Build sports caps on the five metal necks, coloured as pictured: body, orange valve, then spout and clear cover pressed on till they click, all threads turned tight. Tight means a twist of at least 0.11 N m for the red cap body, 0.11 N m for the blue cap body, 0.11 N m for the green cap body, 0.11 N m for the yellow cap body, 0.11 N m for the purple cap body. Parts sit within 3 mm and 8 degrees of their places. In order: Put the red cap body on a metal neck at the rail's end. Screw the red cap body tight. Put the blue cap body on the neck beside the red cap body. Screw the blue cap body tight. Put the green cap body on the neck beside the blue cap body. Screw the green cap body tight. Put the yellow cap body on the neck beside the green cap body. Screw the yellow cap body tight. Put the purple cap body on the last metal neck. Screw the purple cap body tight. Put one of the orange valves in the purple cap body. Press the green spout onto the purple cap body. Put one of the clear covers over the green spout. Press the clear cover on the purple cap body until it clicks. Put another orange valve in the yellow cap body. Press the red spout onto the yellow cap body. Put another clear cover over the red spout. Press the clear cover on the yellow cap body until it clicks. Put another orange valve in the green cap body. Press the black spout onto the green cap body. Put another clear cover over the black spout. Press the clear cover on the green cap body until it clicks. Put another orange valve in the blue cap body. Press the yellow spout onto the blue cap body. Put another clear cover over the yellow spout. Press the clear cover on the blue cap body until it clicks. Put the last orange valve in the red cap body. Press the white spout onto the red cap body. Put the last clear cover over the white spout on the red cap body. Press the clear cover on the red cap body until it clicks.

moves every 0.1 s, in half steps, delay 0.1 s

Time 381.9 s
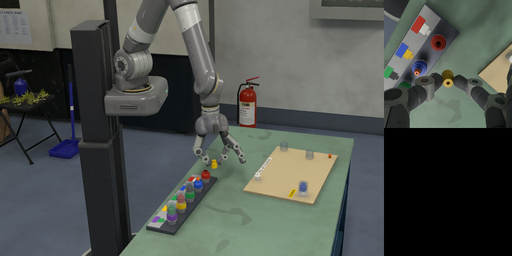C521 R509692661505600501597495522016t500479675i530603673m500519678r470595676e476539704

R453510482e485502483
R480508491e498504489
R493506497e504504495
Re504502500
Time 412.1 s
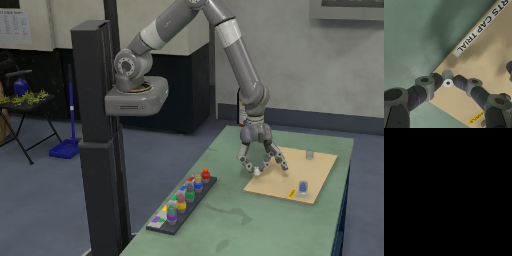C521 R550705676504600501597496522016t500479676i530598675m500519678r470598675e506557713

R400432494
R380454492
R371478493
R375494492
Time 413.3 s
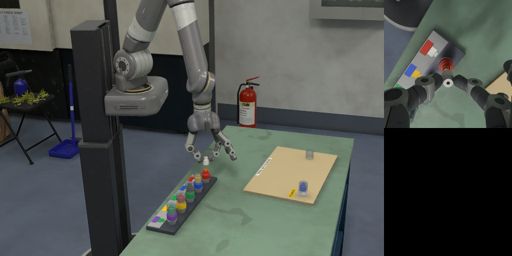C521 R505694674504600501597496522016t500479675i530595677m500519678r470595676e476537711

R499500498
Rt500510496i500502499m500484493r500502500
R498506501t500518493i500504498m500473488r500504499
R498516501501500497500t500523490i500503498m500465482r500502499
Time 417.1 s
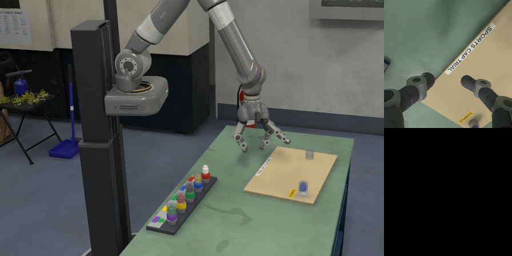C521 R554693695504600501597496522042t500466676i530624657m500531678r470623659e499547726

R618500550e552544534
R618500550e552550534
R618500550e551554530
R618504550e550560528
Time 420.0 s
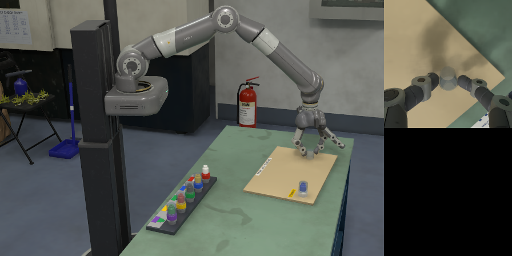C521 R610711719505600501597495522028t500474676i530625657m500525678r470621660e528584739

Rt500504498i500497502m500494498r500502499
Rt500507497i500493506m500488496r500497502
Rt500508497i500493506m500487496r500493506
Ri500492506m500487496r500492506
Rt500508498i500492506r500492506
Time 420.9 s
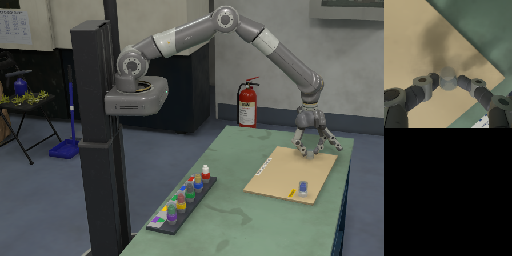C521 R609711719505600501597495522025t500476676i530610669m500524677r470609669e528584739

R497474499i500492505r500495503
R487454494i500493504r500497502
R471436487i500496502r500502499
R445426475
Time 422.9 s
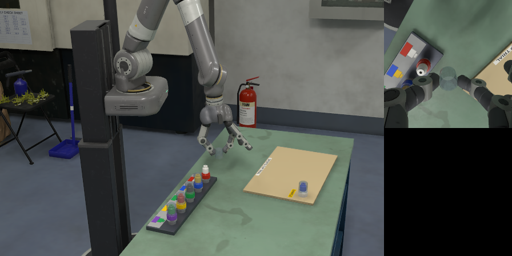C521 R515689678506600503597493522025t500476676i530595676m500524677r470606672e476536715

R463510483
R484508493
R496504498
R500502500
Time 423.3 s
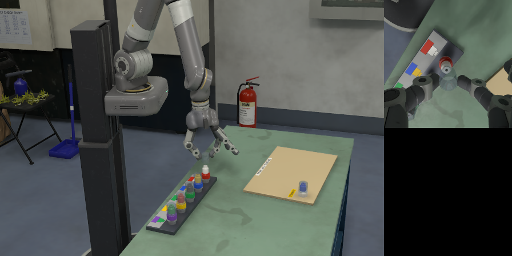C521 R505690673506600503597494522025t500476676i530595676m500524677r470606672e473535712

hold
hold
hold
R500506500e510504501
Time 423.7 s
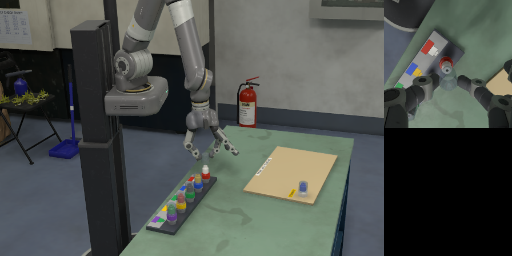C521 R505691673506600503597494522025t500476676i530595676m500524677r470606672e473536712

R500514500
R500526500
R500534500
R499534498
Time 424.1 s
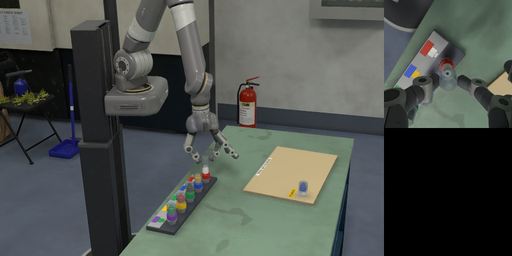C521 R505695673505600503597494522025t500476676i530595676m500524677r470606672e476537710

R500530500
R500522500
R500516500t500506498m500490497
R500510500t500502499m500497499r500501500
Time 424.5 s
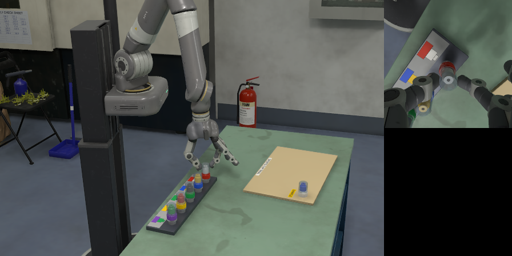C521 R505701673505600503597494522025t500476676i530595676m500524677r470606672e480541705

R500506500t500499500m500501500
R500502500t500498500m500502500
R500498500t500496500m500503500r500500501
R500492500t500496500m500503500r500498502
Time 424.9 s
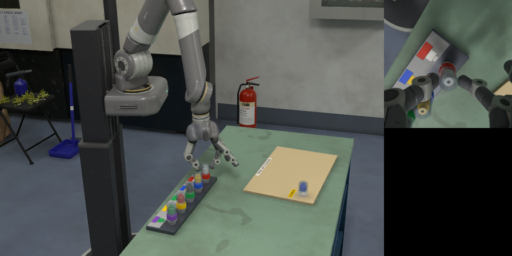C521 R505702673506600503597494522028t500474676i530595676m500526678r470606671e480542704

R500486500r500499501
R503478501499500503500t500497500i500513493m500501500r500508494
R504472502496500505500t500504500i500530481m500497500r500520484
R504476502m500496500r500519485
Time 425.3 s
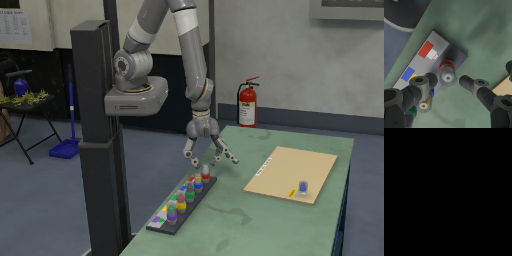C521 R505698673504600502597495522034t500471676i530602673m500528678r470607671e479540707

R501484502
Rt500504500m500496500
Rt500504500m500496500
R501504502t500504500
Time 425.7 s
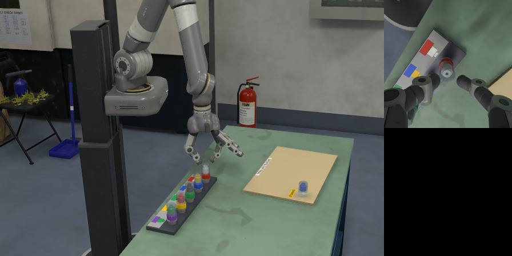C521 R505695673504600501597496522025t500476676i530624657m500524678r470621660e478538711

R500506500t500504500m500496500
R500512500t500504500m500496500
R500518500t500504500
R500520500t500504500m500496500
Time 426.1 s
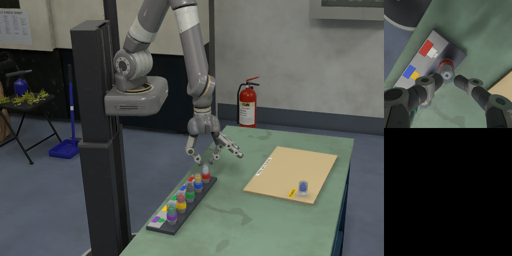C521 R505697674503600501597496523016t500480675i530624657m500519678r470622660e479539710

R500522500t500504501m500501501
R503524501t500499501m500499500
R504526502t500501500i500499501m500494498r500502499
R506522501t500502499i500496504m500492497r500499501
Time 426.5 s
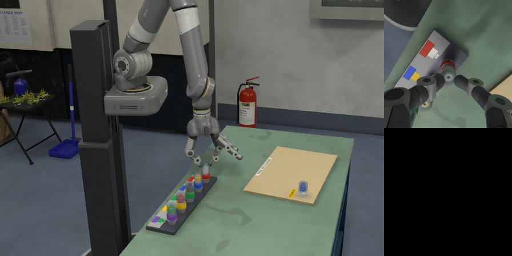C521 R505698673503600500597497522014t500483675i530625657m500520678r470622660e481540708

R506516501t500502500m500494499r500498502
R503496501t500501500i500499500m500499500r500499501
R503480501t500500501i500503497m500502501
R503480501t500499500m500503500r500501499
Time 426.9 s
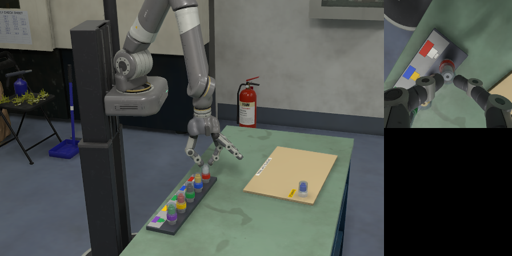C521 R505697673503600501597497523014t500482675i530621660m500518677r470621660e480539709

Rt500495500r500502499
R499498498t500495501m500502500r500502498
Rt500495501r500503497
R500498500
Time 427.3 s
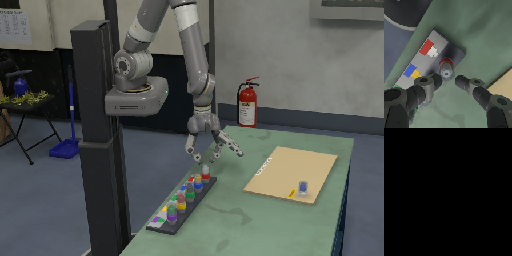C521 R505695673503600501597496522020t500478675i530624657m500522678r470622659e478538711

R499492503
R500482500m500501500r500501499
R500466500
R499450498t500495500m500505500
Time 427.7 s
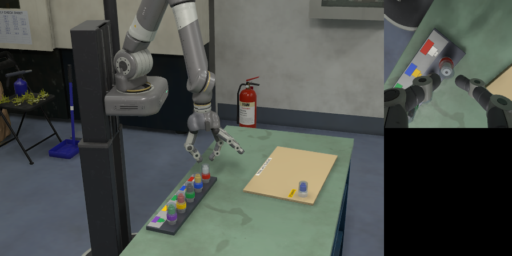C521 R505692673504600501597496522023t500476675i530624657m500522678r470624657e477537712

R497438499500498500500t500486500m500513500
R493430493500492500500t500479500m500521500
R483428476499472503500t500474500m500525500
R469432458499454503500t500472500m500527500
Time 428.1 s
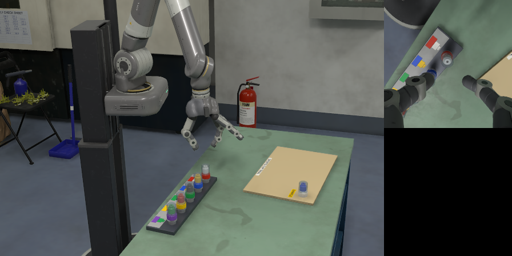C521 R504678672504600501596496528052t500462676i530624657m500537678r470624657e467531720

R461442444499440503500t500471500m500528500
R453450435498430504500t500473500m500528500
R451460432498426504500t500471500m500527500
R450474434498426504500t500473500m500522500
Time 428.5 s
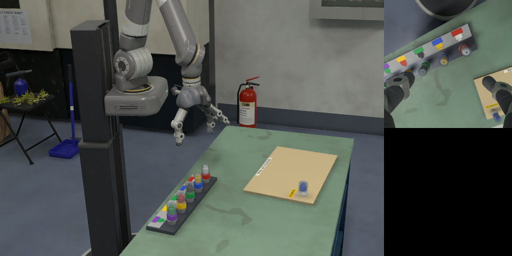C521 R495665660502600500572498569119t500430676i530624657m500572679r470624657e458528721

R459488445498440504500t500482499m500514499
R474496462499460503500
R488500481499478503500m500502500
R497500495
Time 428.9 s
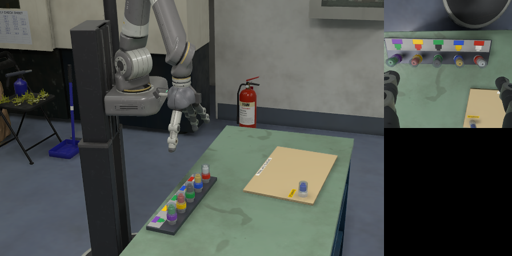C521 R487663649500600501539499592152t500409676i530624657m500590678r470624657e456529718

hold
R500500500
hold
hold
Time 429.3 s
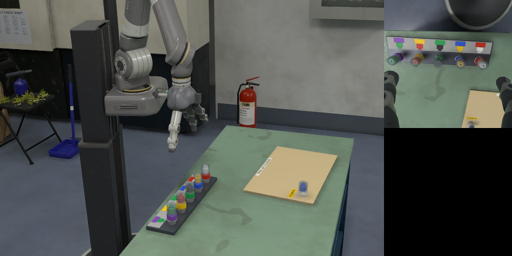C521 R487663649500600500538500592152t500408676i530624657m500591678r470624657e456529717

hold
hold
hold
hold
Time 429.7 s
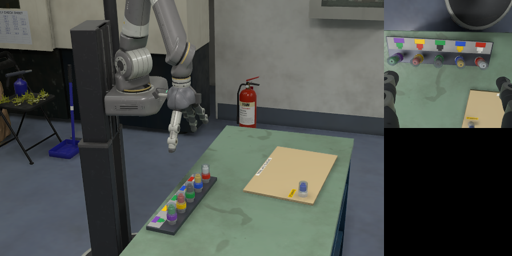C521 R487663649500600500538500592152t500408676i530624657m500591678r470624657e456529717

hold
hold
hold
hold
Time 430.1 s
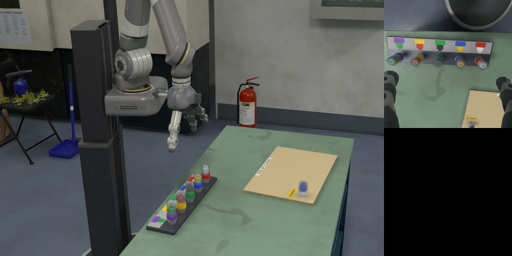C521 R487663649500600500538500592152t500408676i530624657m500591678r470624657e456529717

done
